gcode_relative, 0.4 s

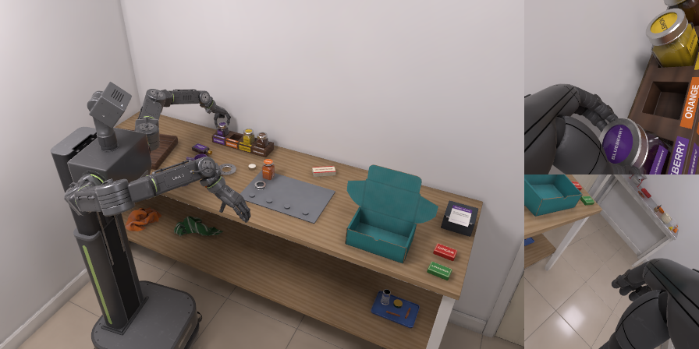R 575 -65 312, 0 0 -100, 100 0 0, 81, tips 13 -10 103, 18 89 104, 3 90 105, -11 90 102, -24 88 86. L 126 809 107, 0 0 -100, -71 -70 0, 46, tips 15 -10 104, 20 -69 106, 5 -68 105, -8 -33 52, -17 -33 47. Base. Camera 1091 -1155 1348, -29 76 -59, 94 34 -2

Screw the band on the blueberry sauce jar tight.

T2 G91 G1 X0.3 Y-0.5 Z-0.1 A0.4 B-0.3 C-12.5 S30.5
T2 M100 (thumb) -2.0 -0.6 -0.8
T2 M100 (middle) 0.2 -1.3 -0.7
T2 M100 (ring) 0.1 0.1 -1.3
T2 M100 (little) -0.6 0.0 -2.2
